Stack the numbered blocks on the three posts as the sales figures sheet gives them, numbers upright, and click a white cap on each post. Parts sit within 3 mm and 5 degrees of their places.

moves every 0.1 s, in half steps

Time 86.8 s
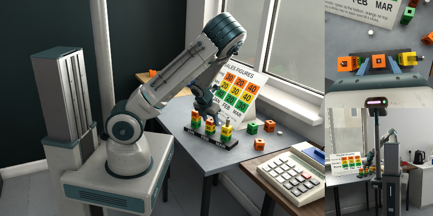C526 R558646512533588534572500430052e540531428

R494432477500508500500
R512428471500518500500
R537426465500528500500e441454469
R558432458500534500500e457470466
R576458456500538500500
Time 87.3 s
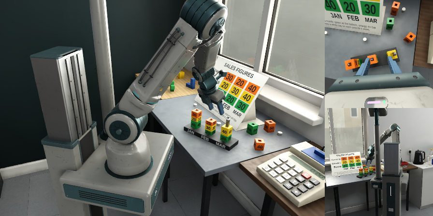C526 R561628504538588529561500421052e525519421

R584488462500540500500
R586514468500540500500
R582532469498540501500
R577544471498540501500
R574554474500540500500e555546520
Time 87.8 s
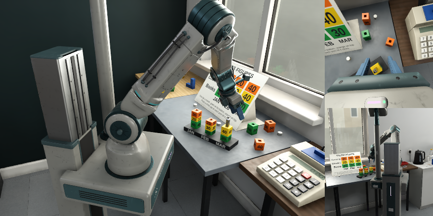C526 R585630494545589512526500403052e532524423

R572562474499538498500e559552521
R568568476499538498500
R559564481499534498500
R548558484500526500500
R534544487500518500500
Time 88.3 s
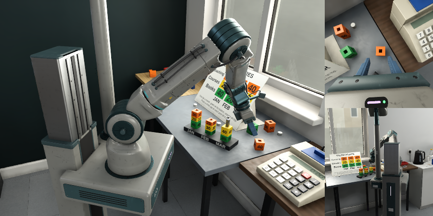C526 R601646489547588498495500400052e546538428

R522530491500512500500
R511518496499506498500
R506510500499504498500
hold
R502502499
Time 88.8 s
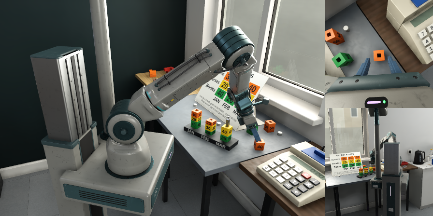C526 R605651487547588494488500401052e549542430

hold
hold
hold
R506516498
R514532498500502500500
R520542498
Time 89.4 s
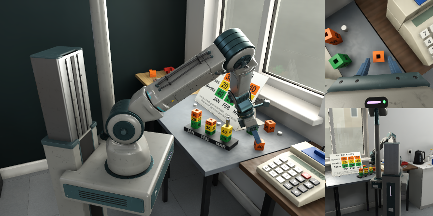C526 R606654487547588494488500401052e550544431

R520540498e523536499
R516530497e518528496
R511520496
hold
R500504500
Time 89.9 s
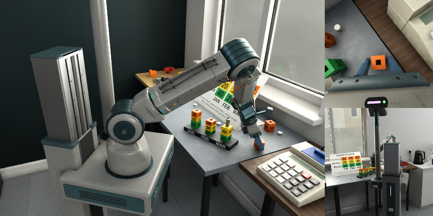C526 R610661486547588494487500401052e554550431

R500500500
hold
R500498500500500500460
R500500500500500500460
R500500500500500500463
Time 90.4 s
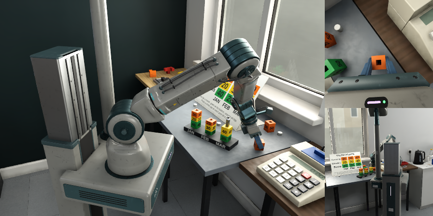C526 R610661487547588494487500401035e554550432

hold
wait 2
R494480500500498500500
R488458502500494500500
R480438504502482499500
R473432507501472502500
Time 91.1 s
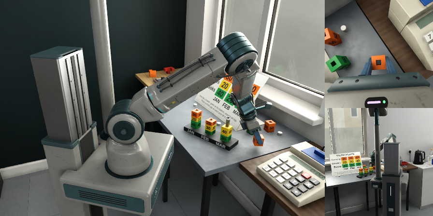C526 R607654487547588497493500400035e550544429

R467430509500466500500
R466432511500464500500
R468436511500462500500e464458459
R467440509501462502500
R467444509503464501500
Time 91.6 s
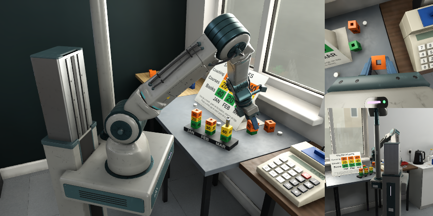C526 R600638489546588510522500402035e540532420

R466442511502464499500
R463444514500464500500
R456448514500462500500
R448458515500464500500
R440470517500466500500
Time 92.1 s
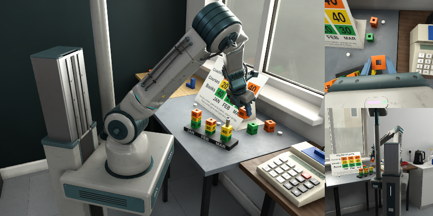C526 R588623493539588526555500417035e531525411

R440482517500470500500
R448492515500476500500
R461498511501484502500
R471500507501488502500
R480502504
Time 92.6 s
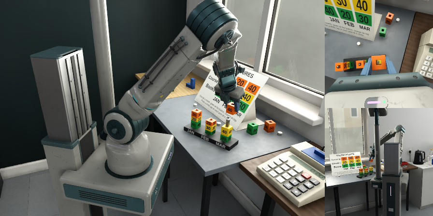C526 R576621496533588533571500429035e528523407

R489500504502496499500
R494500502
hold
hold
hold
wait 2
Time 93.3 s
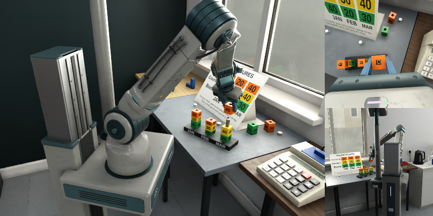C526 R574621497533588534572500430035e528523407

R498516501498500501500
R497530503e516512511
R497536503e517512513
R498532501
R498530501
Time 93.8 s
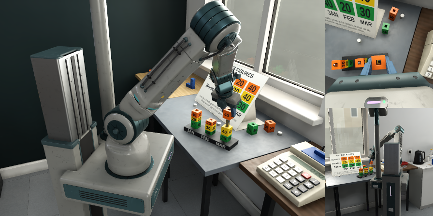C526 R574629497532588533572500430035e531525410

R500534500
R500538500
R499542498
R499534498
R500522500
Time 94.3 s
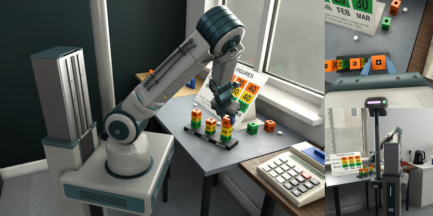C526 R574637497532588534572500430035e535528414

R500510500
hold
hold
R500502500501500502517
hold
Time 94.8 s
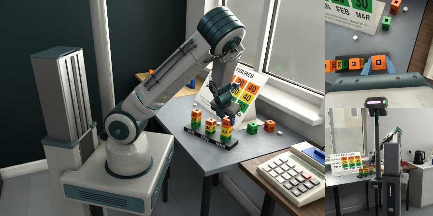C526 R574639497532589533572500430049e536528415

hold
hold
hold
hold
R494478494
R487456487
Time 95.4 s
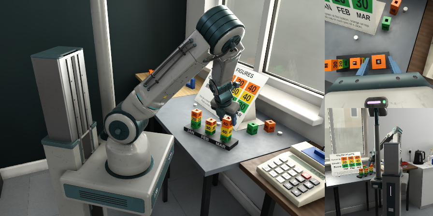C526 R574638497532589534572501431052e535527414

R486448488
R489454499
R492460526
R492462551500500500486
R489472582
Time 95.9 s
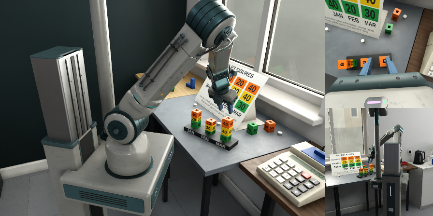C526 R571626501532589534572500430039e529522413

R484488600
R480504607e535524581
R478518606e536530585
R477528602e534536590
R475532603e528540592
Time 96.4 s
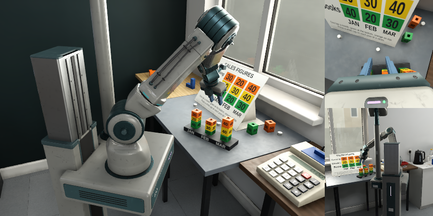C526 R565628530532589534572501430038e537529433

R477536602e524546593
R476540600e520550592
R475542599e515552592
R475542599499500498500e509556592
R475542599
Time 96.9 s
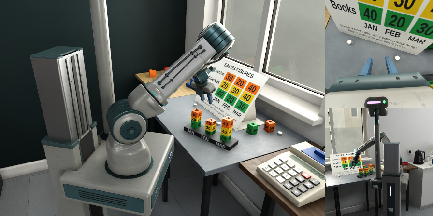C526 R559639557532589533572500430038e542542458

R475544599
R477544596
R477546596
R477546596
R477544596
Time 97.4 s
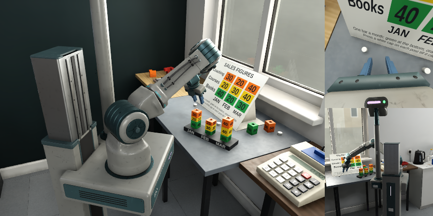C526 R552651582532589533572500430038e539559481

R482538581e477570564
R485530564
R491520543
R493512530
R497508518
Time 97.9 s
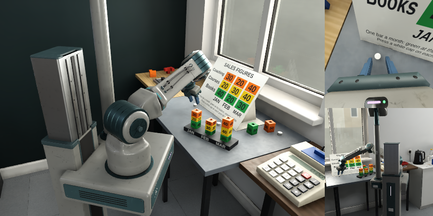C526 R549657596533588533572500430038e533572494

R497504511
R500502506
hold
hold
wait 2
R506514504
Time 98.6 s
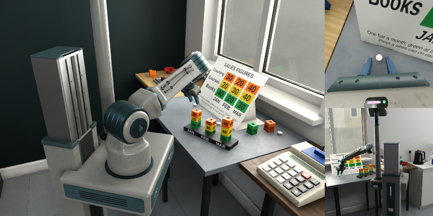C526 R549658597533588534572500430038e532574495

R511528509
R512530511
R509522508
hold
hold
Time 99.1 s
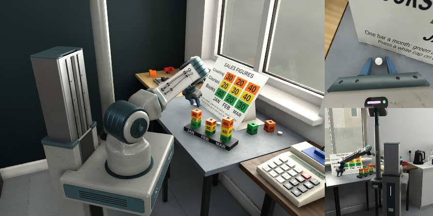C526 R551663599533588533572500430038e532579497

hold
R500500500500500500462
hold
hold
hold
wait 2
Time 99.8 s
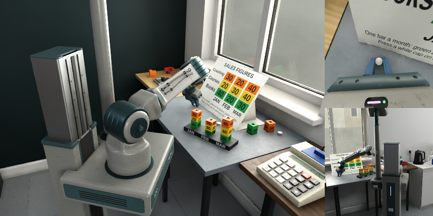C526 R551663599533588534572500430021e531579497

R498484492
R492468482
R489456459
R486456437e526432450
R485452416e527418434
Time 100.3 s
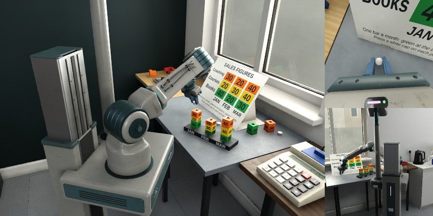C526 R549655589533588534572500430021e534569491

R482446405e522410425
R480442399e512408422
R482442399e505412420
R483444398e499416418
R483446398e492418416
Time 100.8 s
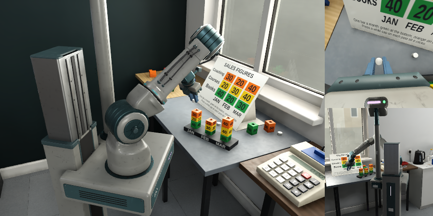C526 R544640563533588534572500430021e537545471

R485448396e484422413
R486452393e477424411
R489458390e470428409
R490462392e463432411
R492472404
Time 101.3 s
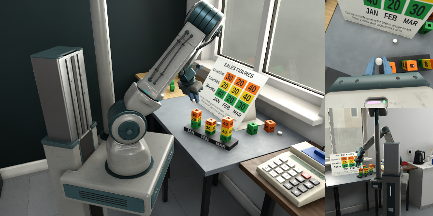C526 R541629536533588534572500430021e530526448

R493480422
R495490445
R496494461
R499496477
R499498485
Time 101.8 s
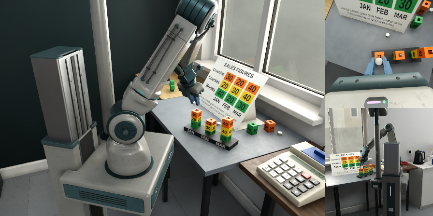C526 R540627524533588533572500430021e523518437

hold
R499500498
hold
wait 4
R510510511502500499500
R518522522
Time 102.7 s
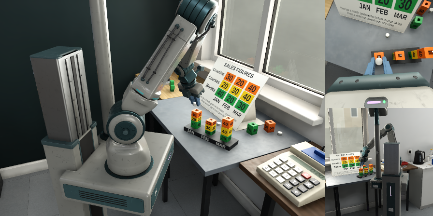C526 R541628524533588534572500430021e523519437

R517528520502500499500
R508526510
R501522502
R500520500
R500518500
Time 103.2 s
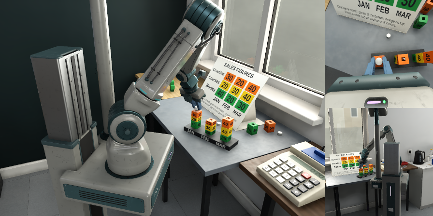C526 R543635527533588535572500430021e528523442

R500514500
R500512500
R501512502
R501512502
hold
